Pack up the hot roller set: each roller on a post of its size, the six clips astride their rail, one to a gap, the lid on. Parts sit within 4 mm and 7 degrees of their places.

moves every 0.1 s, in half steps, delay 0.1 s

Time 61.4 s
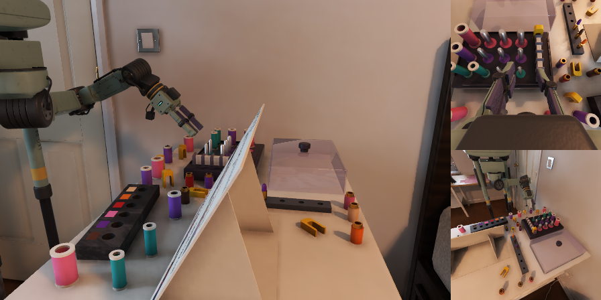C516 R472558507570570486480501402041e359544564

hold
hold
hold
hold
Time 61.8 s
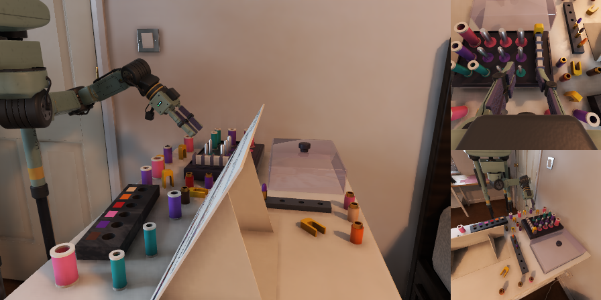C516 R472558507570571486480501402041e359544564

hold
R506500496496498500509
R512500490490494503500
R522500483483488506500
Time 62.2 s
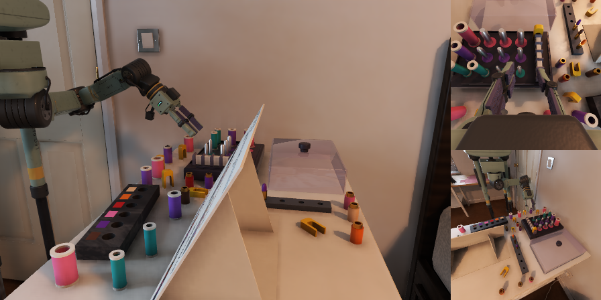C516 R472558507570570486481500402043e359544564

R528498477475482510500
R532498472472480511500
R534498472472480511500
R537498471470478512500e553496495
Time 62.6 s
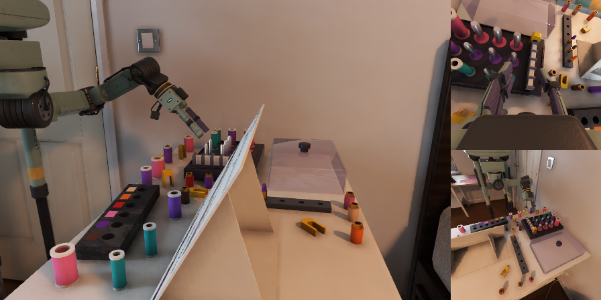C516 R479558501566573481495479402050e369544564

R535498470470478512500e550494493
R535498470472480511500
R535498470472480513500
R535498470472478513500
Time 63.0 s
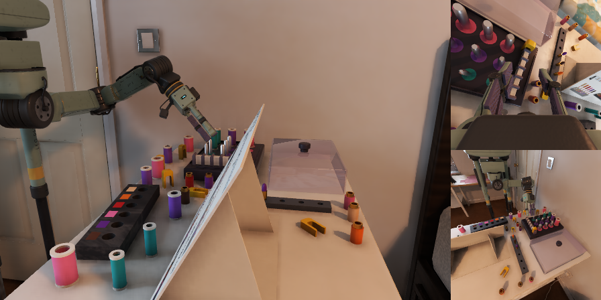C516 R487558495563574475514458410050e381543563

R535498470473478513500
R535500470473478513500
R533502470473478513500e542498486
R533500470473478515500
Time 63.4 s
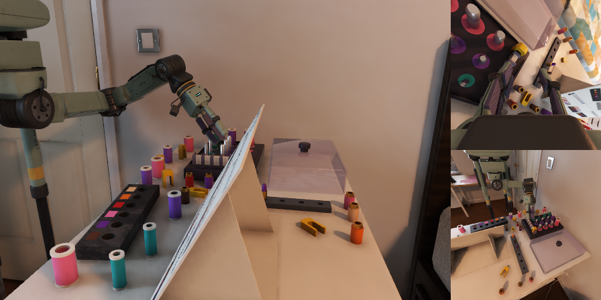C516 R494557489559575471531445422050e392544560

R534500468475478516500
R534502468475478516500
R531502469475478516500
R531502469475478516500
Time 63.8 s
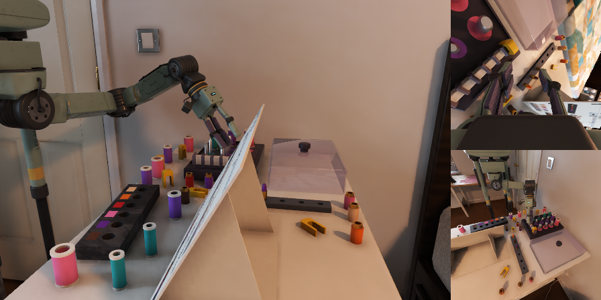C516 R501558482555576465550437441050e402544556

R532504467474478518500
R532506467476478519500e536498479
R530506466476478517500
R531504465476478517500
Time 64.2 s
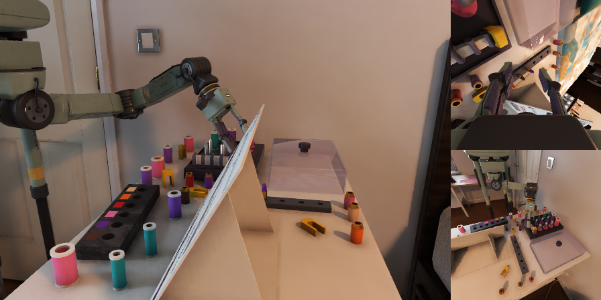C516 R508559475551576460568436464050e410545551

R531506465476478519500
R528506466476478519500
R528508466478478519500
R527508463477478521500
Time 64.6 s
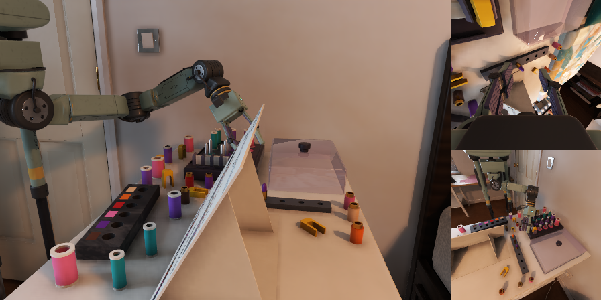C516 R515560466547575453582443491050e418547545

R527510463477478521500
R526510465478478519500e526502476
R524510464479478522500
R525510462479478522500
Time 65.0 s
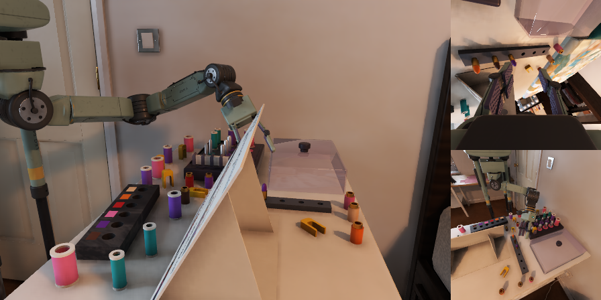C516 R522562458543574448590458514050e425548539

R525512462479478522500
R524512464479478522500
R525512462480478524500
R523512462480480524500
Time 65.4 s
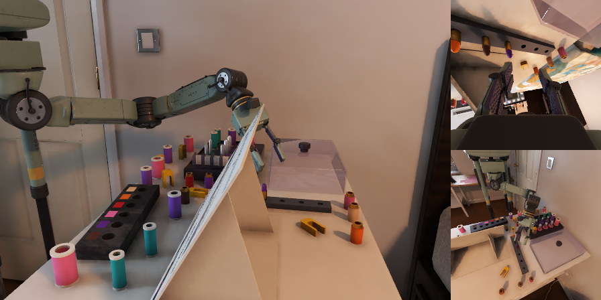C516 R527565450538573443591479535050e431549532

R524512460481480523500
R533518446485484516500e529502458
R542522428492490510500e540494440
R545526415496496505500e542496428
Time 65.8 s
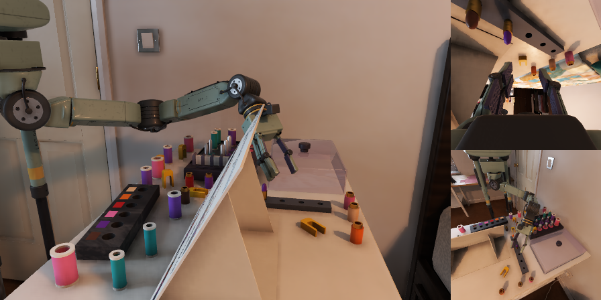C516 R534568439535571438588498548050e437550524

R542528413e539496427
R532526422
R522518438
R513512456
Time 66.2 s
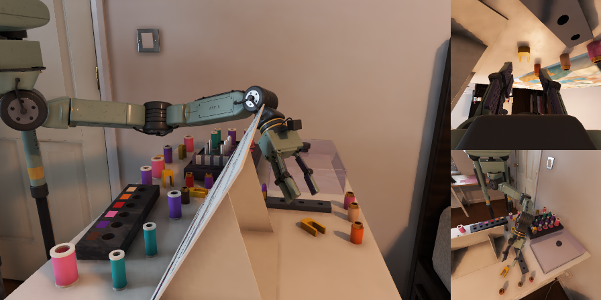C516 R542574421534571438588501548050e446549508

R507508475
R502504488
hold
hold
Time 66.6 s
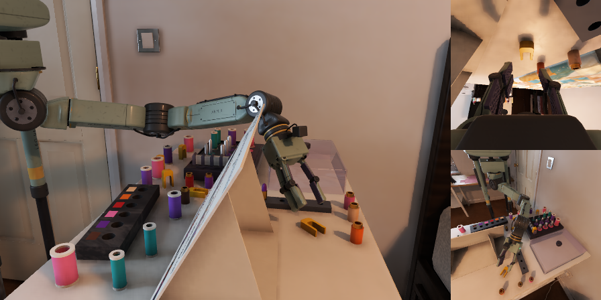C516 R543576416534571438588500548050e448550502

hold
hold
R502510501500498500500
R504522500
R504536500500498500500
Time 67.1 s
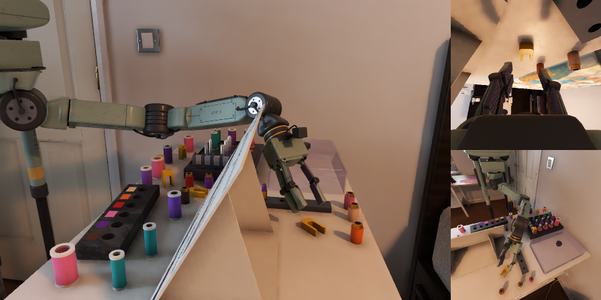C516 R543577416535571438587500549050e448550502

R502544501
R500536500e497512503
R500520500500500500471
R499508502
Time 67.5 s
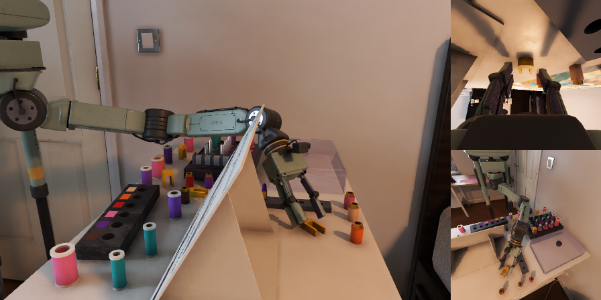C516 R544585415535571439587500550050e447554502

hold
hold
hold
hold
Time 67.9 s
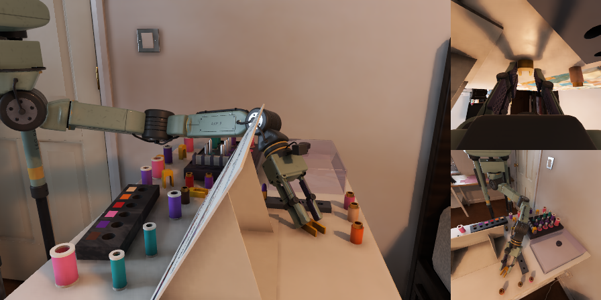C516 R544586416535571439587500550029e447554502

hold
hold
hold
R500486500500500500490
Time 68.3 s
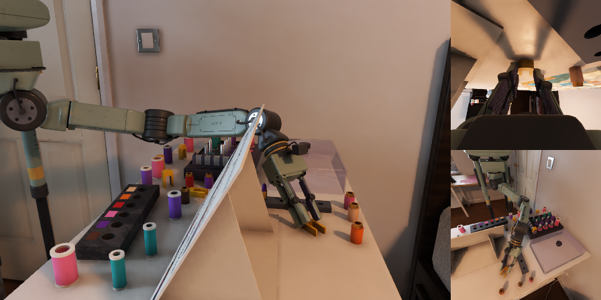C516 R544586416535571439587500550028e447554502

R499468504
R493450525
R484438552
R474440574e478480562
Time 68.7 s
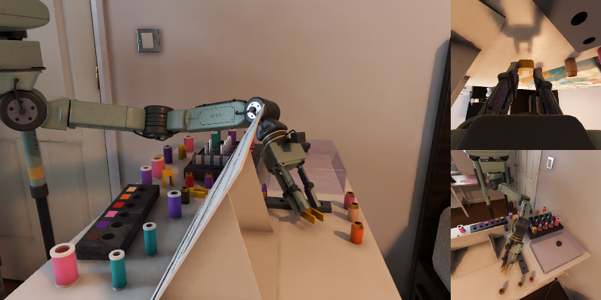C516 R543578419536571439587500550028e447552504

R466450583502500501500e468484571
R458460589508502495500e462484577
R453468585516504487500
R450472586524502481500
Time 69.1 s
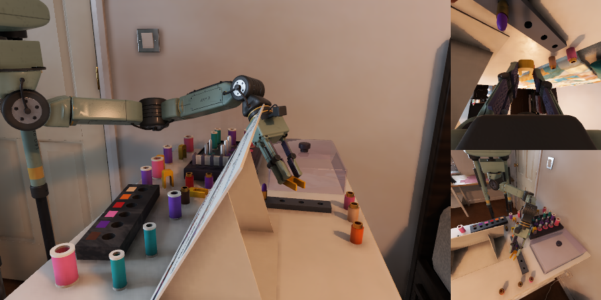C516 R536568435537571441587496550028e440548520

R446474584527502480500
R445476582529504479500e443472570
R445476584531504480500
R445478582531504482500
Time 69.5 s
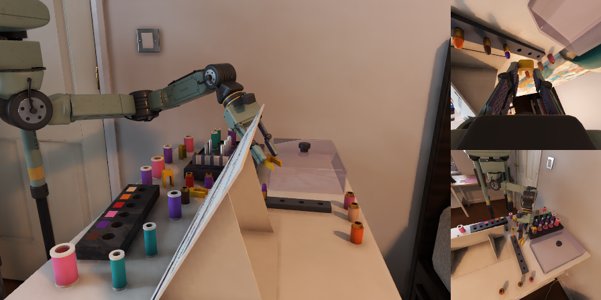C516 R523561457550575457584470544028e428544537

R445480584531504480500
R444484586531502480500e425480557
R444488586531502482500
R446494580530504484500e420486547
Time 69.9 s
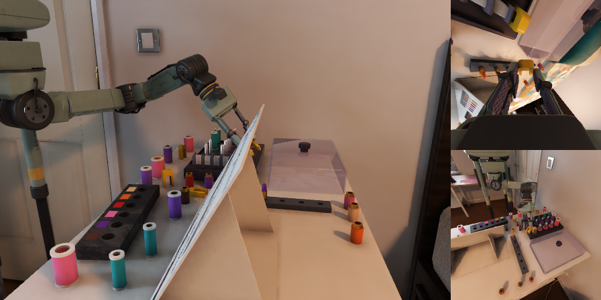C516 R511557475561574473578448534028e413540550

R450498575527502485500
R463500557521502489500
R476502536518504492500
R490502515521514495500e479482509
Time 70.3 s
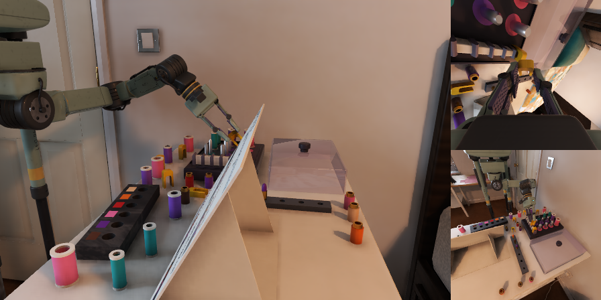C516 R501556489569571485573435521028e397538558

R498500506530528494500e487474506
R500500500546546492500
R500502500560562489500e490468503
R500500500564566488500
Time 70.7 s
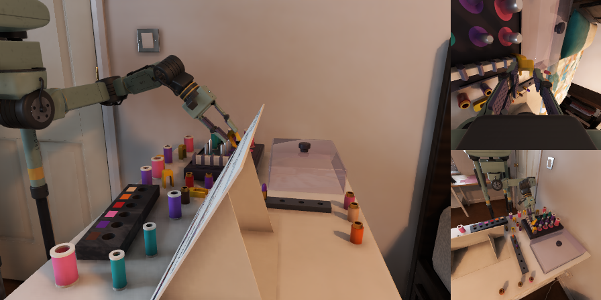C516 R500556491569571487569430481028e394533559

R500498500567570487500e489456500
R500500500567570487500
R500500500564566488500e493462497
R500500500564566488500
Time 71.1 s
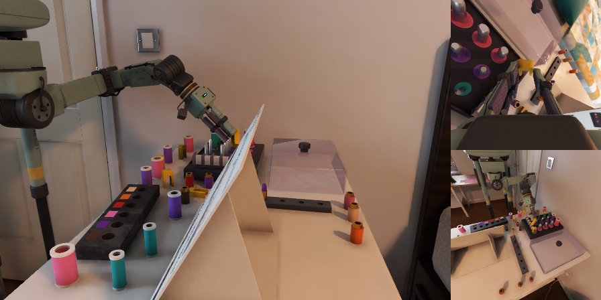C516 R500556491569571487541446427028e392525559

R500498500560562489500e491462496
R500500500553556490500
R500500500541544492500
R500500500528528494500
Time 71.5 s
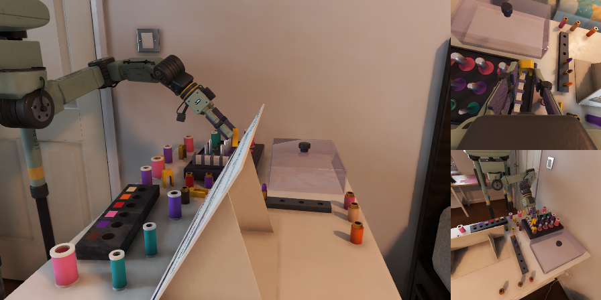C516 R500556491569571487492489401028e390517558

R500500500517516496500
R500500500507508498500
hold
hold
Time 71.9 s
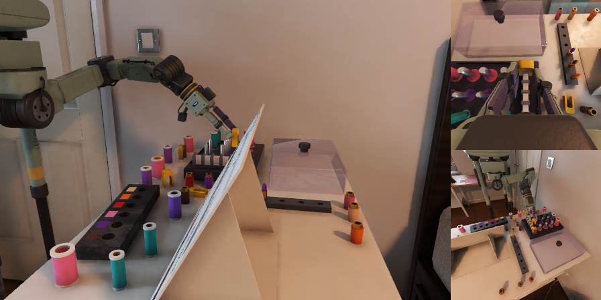C516 R500556491569571487480500402028e390516558

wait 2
R499510502
R499522502e500502500
R499538502500502500500
R498550499
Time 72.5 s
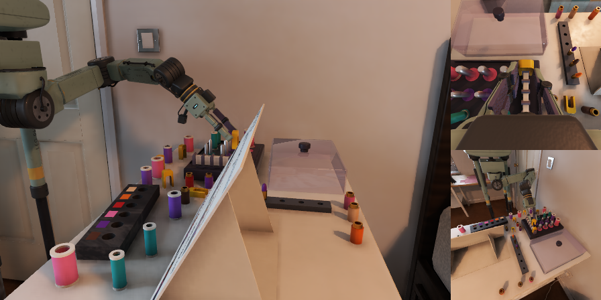C516 R500558491569571486481500402028e390516558

R498554499
R500544500
R500530500
R500518500500500500513
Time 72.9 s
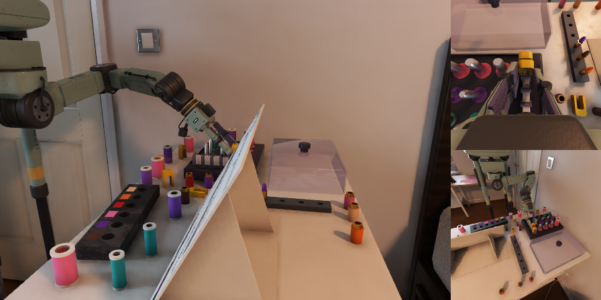C516 R500569491569571486480500402028e390523560

R500508500
R500504500
hold
hold
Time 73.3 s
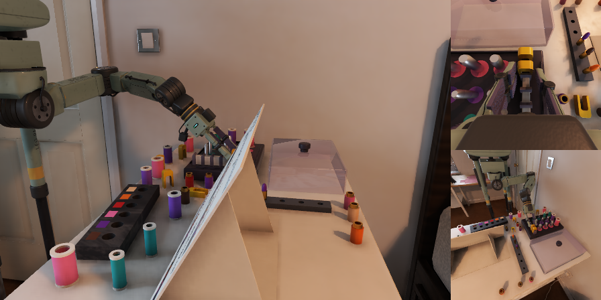C516 R500572491569571486480500402040e390525560

hold
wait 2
R500486500e499482497
R498468499
R493448491502502501500
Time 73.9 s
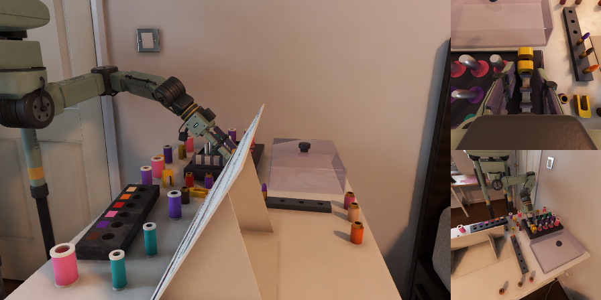C516 R500572491569571486480500402041e390523560

R486438480505504504500
R470460461512512507500e507450488
R459494444520522510500e517454483
R455514438522526510500e524464481
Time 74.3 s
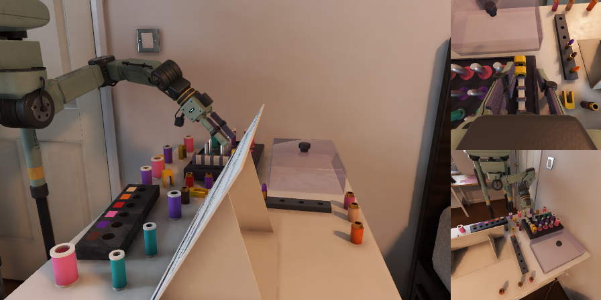C516 R498560488568572486477503403041e391514558

R455518438522528510500e530468477
R451518437521528512500
R453518439519528512500e538492480
R454518440519528512500e544512485
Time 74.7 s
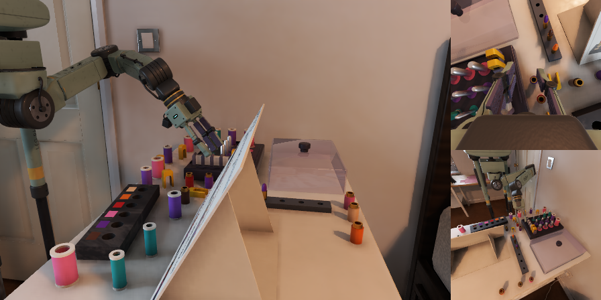C516 R486564473558581486455517412041e397507553

R461516446515526510500
R470512461512520509500
R481508476509514505500
R492504488513522501500
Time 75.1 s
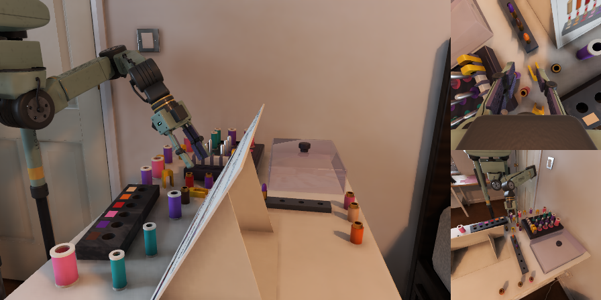C516 R478567462550586486439523424041e405507549

R497502497521538495500
R500500500531558491500
R500500500540574490500e504520506
R502500501545582487500
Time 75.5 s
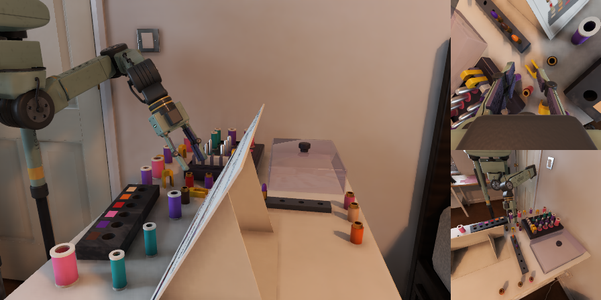C516 R476567460548587487421536450041e406506548

R502500501545586487500
R500498500545584487500
R500500500548586486500e498482495
R500502500546584486500
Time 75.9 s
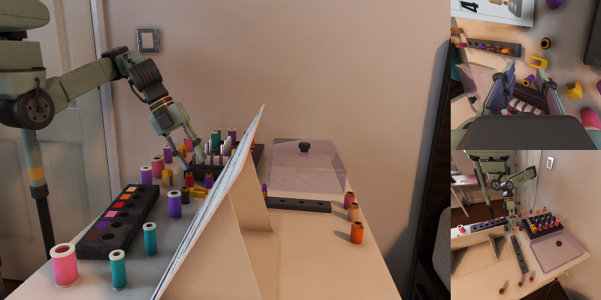C516 R477567460547587486413549511041e406508549

R500500500545584487500e503514503
R500500500545582487500
R500500500545584487500
R500498500545580487500
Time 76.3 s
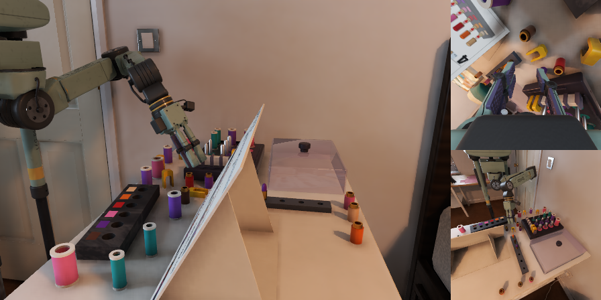C516 R477568460548587486454538580041e407508549

R500500500541576488500
R500502500536566490500
R500500500529552492500e496488499
R500498500519536494500
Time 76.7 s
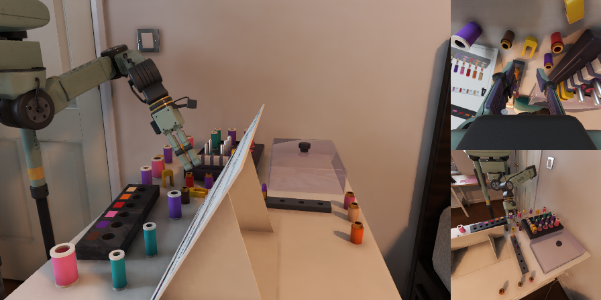C516 R477568460548587486504513599041e406507548

R500500500511520498500
R500500500505510498500
hold
hold
